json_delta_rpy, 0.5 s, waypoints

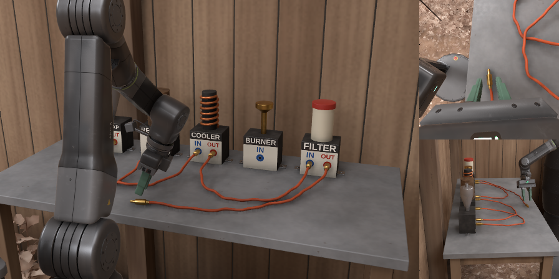R 371 228 52, -23 32 -92, 81 58 0, 30. Base. Camera -312 -729 589, 66 68 -33, 71 -70 -1

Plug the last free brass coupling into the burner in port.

{"arm": {"position": {"x": -0.7, "y": 1.7, "z": -37.5}, "rotation": {"roll": 0.0, "pitch": 0.0, "yaw": 0.5}}, "base": {"forward": 0.1, "left": 0.0, "turn_left": 0.0}}
